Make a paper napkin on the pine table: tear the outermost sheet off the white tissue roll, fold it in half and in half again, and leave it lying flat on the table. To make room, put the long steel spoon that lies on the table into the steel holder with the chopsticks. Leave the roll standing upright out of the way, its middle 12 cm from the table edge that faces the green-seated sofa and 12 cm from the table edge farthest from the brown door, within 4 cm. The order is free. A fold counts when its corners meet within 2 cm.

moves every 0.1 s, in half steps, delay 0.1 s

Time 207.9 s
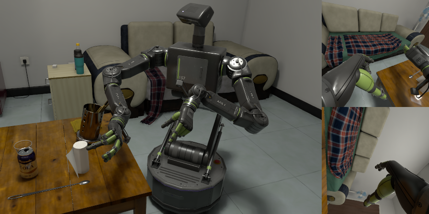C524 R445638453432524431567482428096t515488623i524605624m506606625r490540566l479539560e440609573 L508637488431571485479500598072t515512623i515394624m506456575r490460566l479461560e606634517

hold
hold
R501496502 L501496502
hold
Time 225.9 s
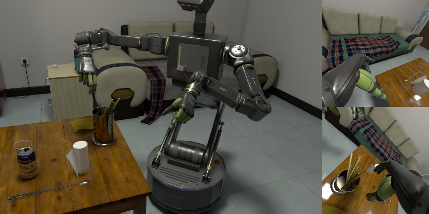C524 R420611539491600498535501406072t515503625i523590625m506591625r490540566l478539560e416575637 L508622488431571485479500598072t515512623i515394624m506456575r490460566l479461560e606619518

R507498428503534512500
R511508427503534512500
R513508426503536512500
R513508426503536512500
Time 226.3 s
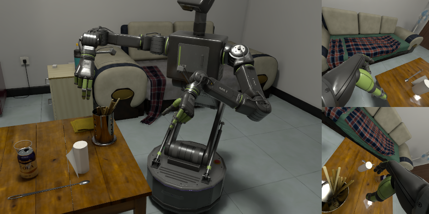C524 R420611523483598504509506401072t515503625i523590625m506591625r490540566l478539560e417570621 L508622488431571485479500598072t515512623i515394624m506456575r490460566l479461560e606619518

R511510427504534510500
R510518428504534510500
R509528431505534511500
R507542432506532510500e542502408
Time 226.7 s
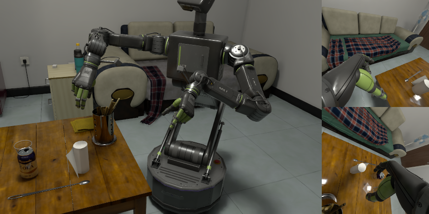C524 R422615507478597513482509402072t515503625i523590625m506591625r490540566l478539560e421568602 L508622488431571485479500598072t515512623i515394624m506456575r490460566l479461560e606619518

R502556435506530510500e547510409
R500566439506528510500e555520410
R499572442508528509500
R501572448507524507500
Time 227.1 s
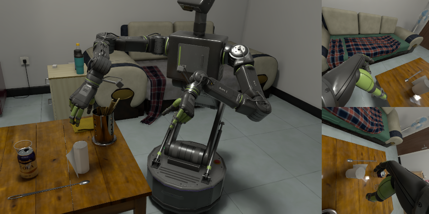C524 R422628493475594524460513409072t515503625i523590625m506591625r490540566l478539560e432570582 L508622488431571485478500598072t515512623i515394624m506456575r490460566l479461560e606619518

R501570457504520507500
R499562472503514505500
R500552486502508503500
R500536496
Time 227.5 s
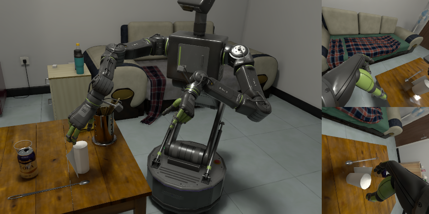C524 R421642485475592531447514416072t515503625i523590625m506591625r490540566l478539560e445579567 L508622488431571485479500598072t515512623i515394624m506456575r490460566l479461560e606619518

R500522500
hold
hold
hold
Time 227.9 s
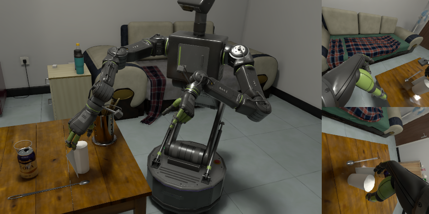C524 R421646484475592531447514416072t515503625i523590625m506591625r490540566l478539560e448583565 L508622488431571485479500598072t515512623i515394624m506456575r490460566l479461560e606619518

hold
hold
R500498504
hold
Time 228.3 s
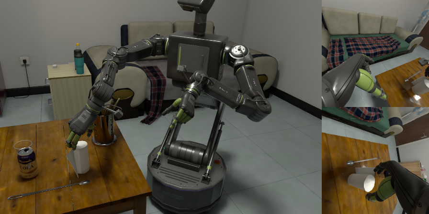C524 R421646484475592531447514416072t515503625i523590625m506591625r490540566l478539560e447582565 L508622488431571485479500598072t515512623i515394624m506456575r490460566l479461560e606619518

hold
R501498502
hold
R501500502
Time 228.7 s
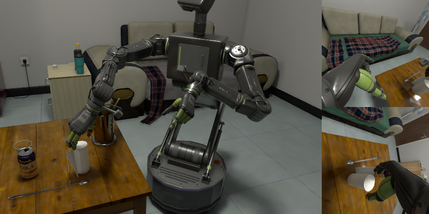C524 R421647485475592531447514416072t515503625i523590625m506591625r490540566l478539560e447582565 L508622488431571485479500598072t515512623i515394624m506456575r490460566l479461560e606619518

R503506501500502500500
R504514500
R504524500
R504528500499500498500
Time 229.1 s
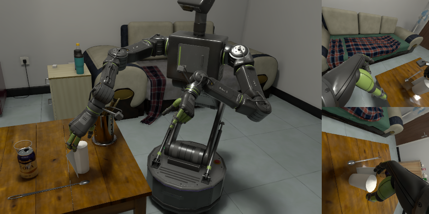C524 R422649484475592532446514417072t515503625i523590625m506591625r490540566l478539560e448584565 L508622488431571485479500598072t515512623i515394624m506456575r490460566l479461560e606619518

R503530501
R501526502
R498520504
R494514506
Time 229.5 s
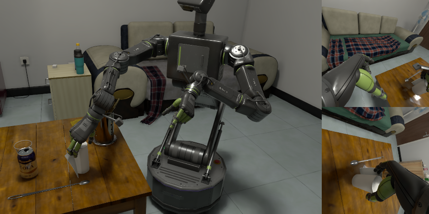C524 R422656484476592531446514417072t515503625i523590625m506591625r490540566l478539560e450588564 L508622488431571485479500598072t515512623i515394624m506456575r490460566l479461560e606619518

R493506507
R494500506
hold
hold
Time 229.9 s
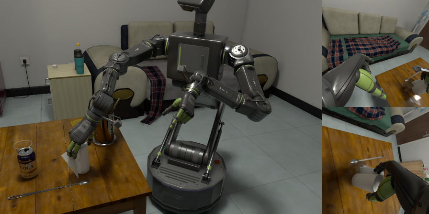C524 R420658485476592531446514417072t515503625i523590625m506591625r490540566l478539560e449589564 L508622488431571485479500598072t515512623i515394624m506456575r490460566l479461560e606619518

R501498502
hold
hold
Rt500507500i500493500m500493500
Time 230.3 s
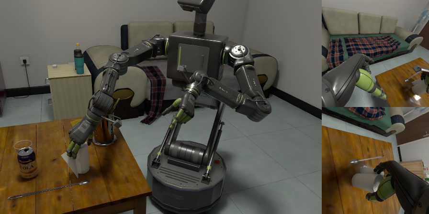C524 R420658485476592531446514417072t515503625i523590625m506591625r490540566l478539560e449589564 L508622488431571485479500598072t515512623i515394624m506456575r490460566l479461560e606619518

Rt500511500i500488500m500488500
Rt500511500i500488500m500488500
Rt500510500i500494500
Rt500503500i500495500m500495500
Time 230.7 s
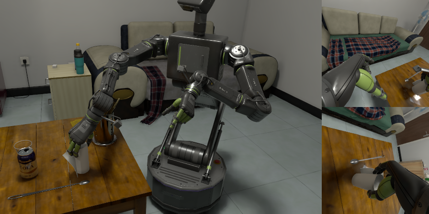C524 R420658485476592531446514417053t515512625i524579626m506580625r490540566l478539560e449589564 L508622488431571485479500598072t515512623i515394624m506456575r490460566l479461560e606619518

Rt500498500m500495500
Rm500494500
Rt500505499m500498499
Rt500512499i500496499m500497498r500501498l501501498
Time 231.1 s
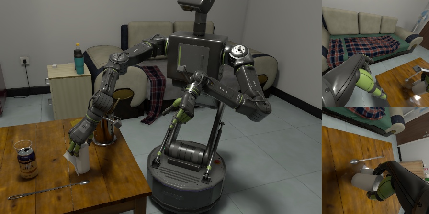C524 R420658485476592531446514417053t515509625i524576626m506577626r490540566l478539560e449589564 L508622488431571485479500598072t515512623i515394624m506456575r490460566l479461560e606619518

Rt500506500i500499500m500497500r500500501l500501500
Ri500497500m500497500r500500501
Rt501510499i499494499m500494499r500500499l500500499
Rt501516499i499491499m500491498r500500497l501500497
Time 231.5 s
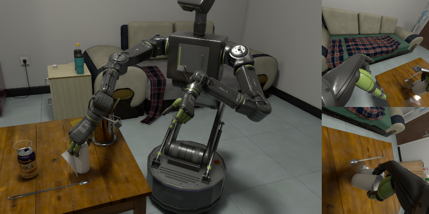C524 R420658485476592531446514417052t515510625i524576626m506578626r490540566l478539560e449589564 L508622488431571485479500598072t515512623i515394624m506456575r490460566l479461560e606619518

hold
Rt501517499r500500497l501501497
Rt501517498m500491498r500500497
Rr500500497l500500498
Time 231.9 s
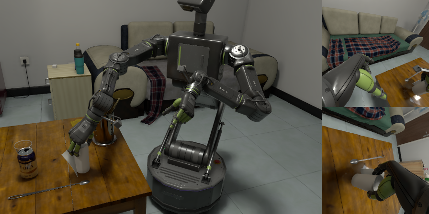C524 R420658485476592531446514417051t515510625i524575626m506578626r490540562l479540556e449589564 L508622488431571485479500598072t515512623i515394624m506456575r490460566l479461560e606619518

Ri499491498r500500497l500500498
Rl500500498
Rr500501497l500501498
Rl500501498
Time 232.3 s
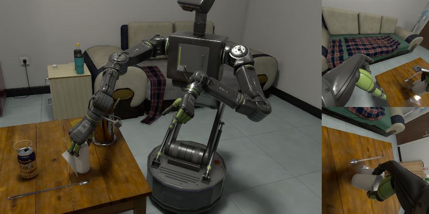C524 R420658485476592531446514417051t515510624i524575625m507577626r490540559l479540553e449589564 L508622488431571485479500598072t515512623i515394624m506456575r490460566l479461560e606619518

hold
Rt501518498r500501499l500501499
hold
Rr500501499
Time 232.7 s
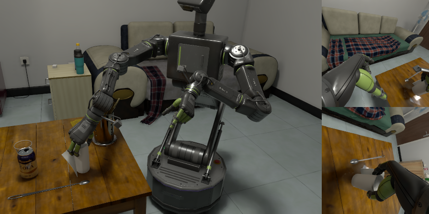C524 R420658485476592531446514417051t515510624i524575625m507577626r490541557l478542551e449589564 L508622488431571485479500598072t515512623i515394624m506456575r490460566l479461560e606619518

Rr499501499
hold
R501496502r500501499
R501492502
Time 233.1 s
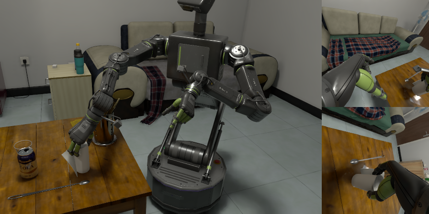C524 R420658485476592531446514417051t515510624i524575625m507578626r490542556l478542551e449589564 L508622488431571485479500598072t515512623i515394624m506456575r490460566l479461560e606619518

R502484503
R504472502
R508466502501496502500e495476503
R515466502501488502500e488472507
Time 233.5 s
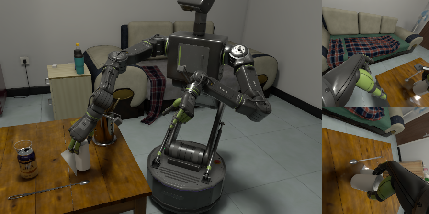C524 R421654485476592531447514417051t515510624i524575625m507578626r490543556l478542551e448587565 L508622488431571485479500598072t515512623i515394624m506456575r490460566l479461560e606619518

R522470501498482501500
R531480500500474500500
R537486498500468500500
R540488496500466500500
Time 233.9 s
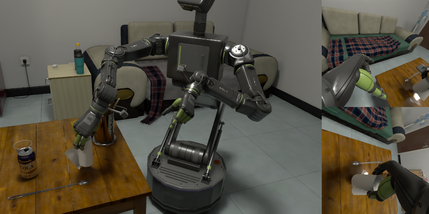C524 R426649484470592527461514409051t515510624i524575625m507578626r490543556l478542551e444582568 L508622488431571485479500598072t515512623i515394624m506456575r490460566l479461560e606618518

R540488496500466500500
R539488499500464500500
R539488499500464500500
R538488497499466498500
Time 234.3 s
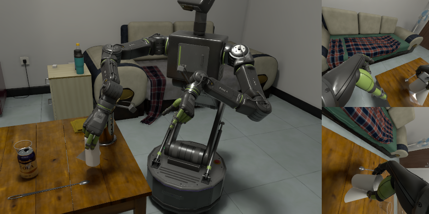C524 R435647483464592518487514402051t515510624i524575625m507578626r490543556l478542551e440581571 L508622488431571485479500598072t515512623i515394624m506456575r490460566l479461560e606618518

R540490496499466498500e493490507
R539492499500464500500
R536492501502464499500
R534494502500466500500
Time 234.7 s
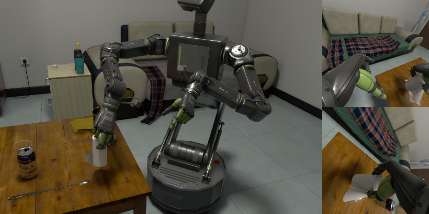C524 R443645482461592507514514402051t515510624i524575625m507577626r490543556l478542551e438579573 L508622488431571485479500598072t515512623i515394624m506456575r490460566l479461560e606619518

R534498505500466500500
R532498506500464500500
R532498506500464500500
R532500506500466500500
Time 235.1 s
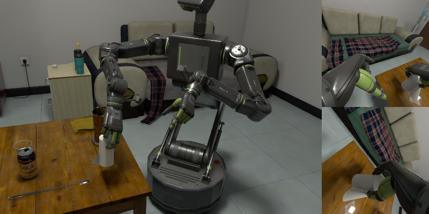C524 R450645482460592497539514409051t515510624i524575625m507577626r490543556l478542551e437580575 L508622488431571485479500598072t515512623i515394624m506456575r490460566l479461560e606619518

R532500506501466497500
R531500504501464497500
R531500504500464500500e499504503
R530498507500464500500
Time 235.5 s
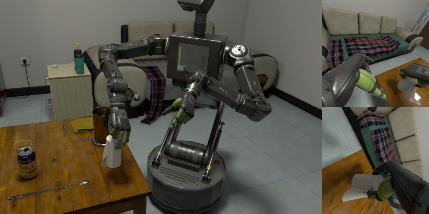C524 R457646482463592487562514423051t515510624i524575625m507577626r490543556l478542551e436582576 L508622488431571485479500598072t515512623i515394624m506456575r490460566l479461560e606619518

R532498506500464500500
R531500504500466500500
R529500505500466500500
R526498505500468500500
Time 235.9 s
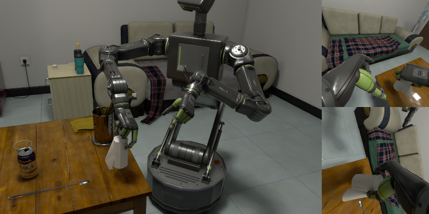C524 R464646483468592477580514442051t515510624i524575625m507577626r490543556l478542551e436584576 L508622488431571485479500598072t515512623i515394624m506456575r490460566l479461560e606619518

R524498504500474500500
R517498504500482500500
R509498504500488500500
R504498502
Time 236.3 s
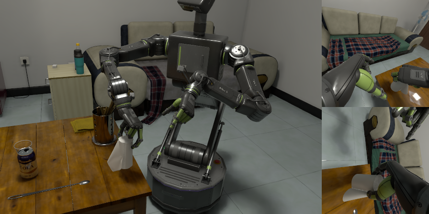C524 R468646483472592472589514457051t515510624i524575625m507577626r490543556l478542551e437586575 L508622488431571485479500598072t515512623i515394624m506456575r490460566l479461560e606619518

hold
hold
hold
hold
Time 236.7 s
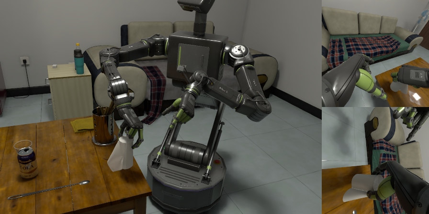C524 R468646483472592472590514458051t515510624i524575625m507577626r490543556l478542551e437586575 L508622488431571485479500598072t515512623i515394624m506456575r490460566l479461560e606619518

hold
R501490502498500497500 L500496500499502503500t500490502i500510502
R501480502497500495500 L500496496501506506500t500488502i500511502
R500466504496500490500e491488508 L498496489502512511500t500487501i500514501
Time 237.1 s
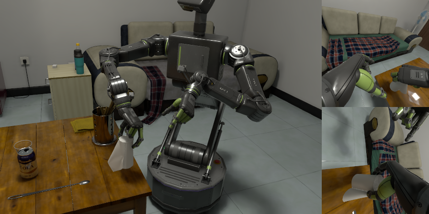C524 R468645483474592471590512458051t515510624i524575625m507577626r490543556l478542551e437586575 L508622487430570486480500598063t515507624i515401625m506456575r490460566l479461560e606619518

R500454504495500484500 L498494485500518514500t500490500i500511500
R500444504492500479500 L497492480500522519500t500491499i500510499
R499438506491500477500 L496494479502526522500t500491500i500510500
R496436505491502475500 L495492477503526524500t500490500i500512500
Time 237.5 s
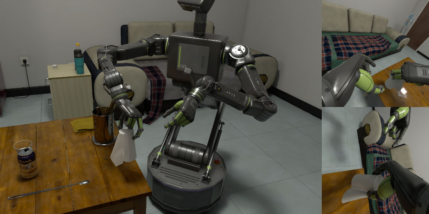C524 R469635484485593466590499457051t515510624i524575625m507577626r490543556l478542551e434585579 L506621484421561497494497600042t515493625i515416625m506456575r490460566l479461560e613619519

R496440505491502470500 L495492477502526522500t500489500i500512500
R496442505490502469500 L495492477500526523500t500491500i500505500
R494444506489502467500 L495492477501526525500t500491500i500505500
R497444507491502466500e488510519 L494494478501528525500t500499499i500506499m500500499l500500499
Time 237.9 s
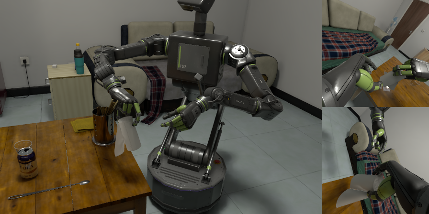C524 R469622484506591459587476457051t515510624i524574625m507577626r490543556l478542551e430587584 L505620479412546515515496599024t515481625i516427626m506456575r490460566l479461560e619618521

R494446506491504466500 L492492476500526523500t501488497i502518496m500500497r500499498l500500498
R496446505489504467500 L495492477501522521500t500496499i500504499m500501500r500499500l501500500
R495450508489504467500 L496492479502518518500t501487498i501509498m500500499r500500498l501500499
R495454508489504467500 L496494486501512513500t499503501i498491502m500500502r500500501l500500501
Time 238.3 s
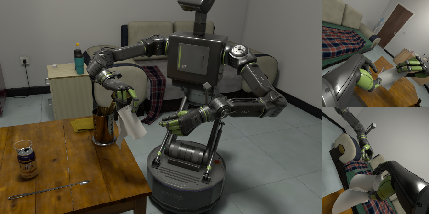C524 R468610485527583452576451457051t515510624i524574625m507577626r490543556l478542551e427590589 L503618474410531532533498594010t516473623i516438624m506457573r490459565l479461559e621612518

R495460508489504467500 L497496495500508507500
R498464508489504467500 L500496500499504503500m500500501l500500501
R498466508487504468500 Lt500503501
R496468509487504468500
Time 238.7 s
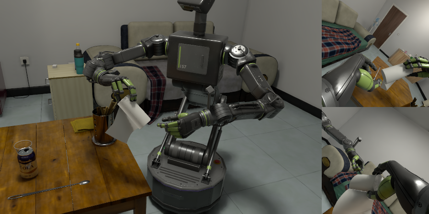C524 R468602486544570444560430460051t515510624i524574625m507577626r490543556l478542551e426597593 L502617473411526537538500592016t515475624i515431625m506457574r490459566l479461560e619614518

R496468509487504468500
R498472508489504471500e516550507
R500476507491504475500e520552502
R501484506493502481500e517538501
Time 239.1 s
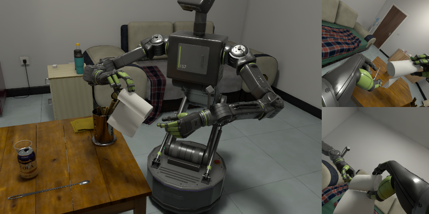C524 R467595487556553437541416465051t515510624i524574625m507577626r490543556l478542551e428606596 L502617473411526537538500592018t515476625i515431625m506457574r490459566l479461560e619614518

R500488504495500489500e512522500
R501492502497500495500
hold
hold
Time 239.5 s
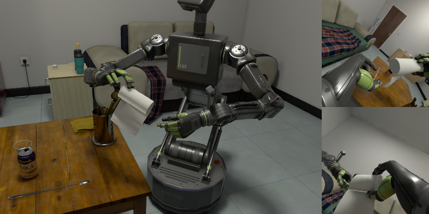C524 R467593487560547435534412468051t515510624i524574625m507577626r490543556l478542551e431612596 L502617473411526537538500592018t515476625i515431625m506457574r490459566l479461560e619614518

hold
hold
hold
L500496504
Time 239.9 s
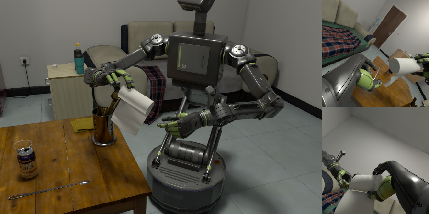C524 R467593487560547435534412468051t515510624i524574625m507577626r490543556l478542551e431612596 L502617473411526537538500592018t515476625i515431625m506457574r490459566l479461560e619614518

hold
hold
L501498502
hold
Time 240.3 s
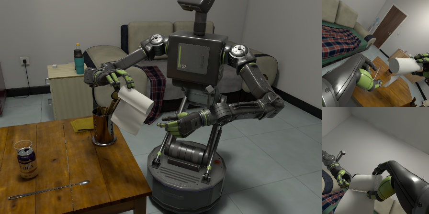C524 R467593487560547435534412468051t515510624i524574625m507577626r490543556l478542551e431612596 L502617473411526537538500592018t515476625i515431625m506457574r490459566l479461560e619613518

L501498502501500502500t500495500i500505500
L499500503503500505500
L497502507506498510500t500498500i500501500
L490504511511496517500t501492498i501506498m500500499r500500499l500500499
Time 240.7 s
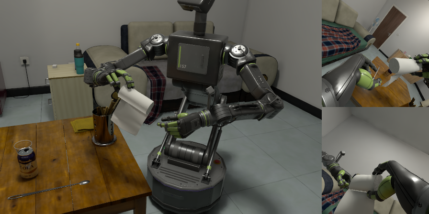C524 R467593487560547435534412468051t515510624i524574625m507577626r490543556l478542551e431612596 L502617474410523537538499592012t515472625i515434625m506457574r490459566l479461560e619614518

L487504513515496524500t500499500i500501500m500499500r500501500l501500500
L486506516518494529500t500495499i500505499m500500499r500500499l500500499
L486508516519494531500t500491498i501509498m500500497r500500497l500500498
L484508517516494530500t501487496i502513496l500500497
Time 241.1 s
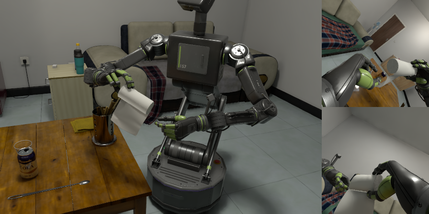C524 R467593487560547435534412468051t515510624i524574625m507577626r490543556l478542551e431612596 L499618476406502535535495594005t515468624i516438624m506456573r490460565l479461559e616624523

L483508515518492529500t499505501i499496501m500500502r500500502l500500501
L483506515517494527500m500500502r500500502
L483504515514494522500m500500502r500500502
L480500513508496514500t500504501m500500501
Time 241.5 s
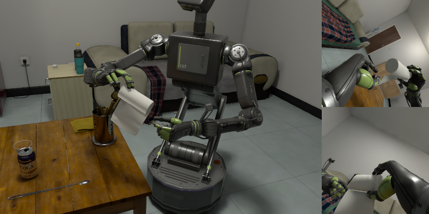C524 R467593487560547435534412468051t515510624i524574625m507577626r490543556l478542551e431612596 L495619479407478529532490594006t515469624i515438625m506456573r490460565l479461559e607638534

L476494510504498507500
L473492510502500503500
L473490510
L476488510
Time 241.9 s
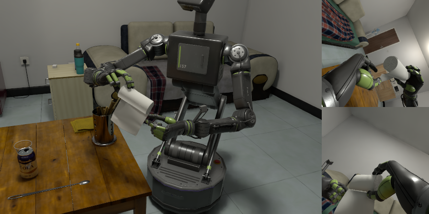C524 R467593487560547435534412468051t515510624i524574625m507577626r490543556l478542551e431612596 L489618481408472527531488594009t515471624i515437625m506456574r490460566l478461559e600641537

L477488509
L483492506
L489494505
hold
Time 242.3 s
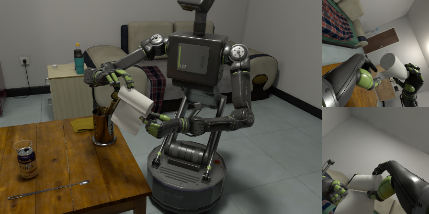C524 R467593487560547435534412468051t515510624i524574625m507577626r490543556l478542551e431612596 L484617483408473527531488594009t515471625i515437625m506456574r490460566l478461559e598640535

hold
hold
hold
hold
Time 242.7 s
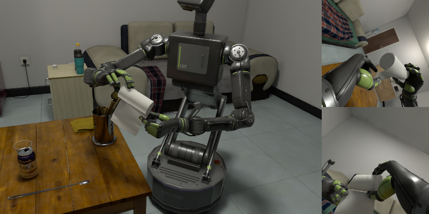C524 R467593487560547435534412468051t515510624i524574625m507577626r490543556l478542551e431612596 L484616483408473527531488594009t515471625i515437625m506456574r490460566l479461559e597640535

Lt500494500i500503501
hold
Lt500494500i500505500
Lt500495500i501507500
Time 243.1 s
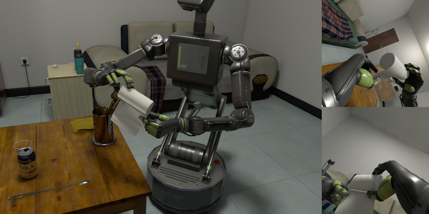C524 R467593487560547435534412468051t515510624i524574625m507577626r490543556l478542551e431612596 L484616483408473527531488594003t515466625i515439626m506456574r490460566l478461559e597640535

Lt500495500i501506500
Lt500495500i501506500
Lt500495500i501506499
Lt500497499
